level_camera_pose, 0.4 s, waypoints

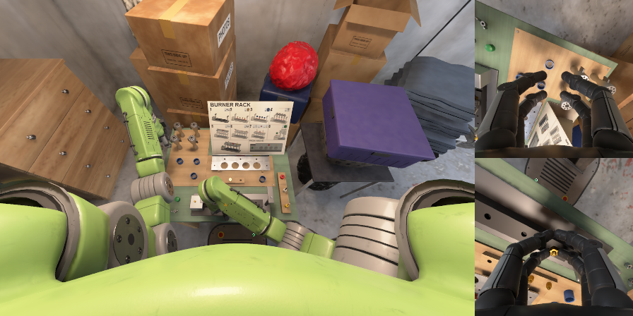R -82 761 151, 0 100 0, -85 0 -53, 0, tips 19 -6 145, 18 8 145, -18 13 146, -18 -13 146. L -340 622 413, 0 100 0, -34 0 94, 22, tips 18 19 146, 18 -19 146, -18 -19 146, -18 19 146. Base. Head 0 62. Camera 811, 0 88 47, 100 0 0
R480690288500600500415500447000t500500500i500500500m500500500r500500500 L415656353500600500466500594022t500500500i500500500m500500500r500500500 B500500500 E500500

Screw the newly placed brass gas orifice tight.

R481689290500600500476500403005t500496500i500503500m500503500r500497499
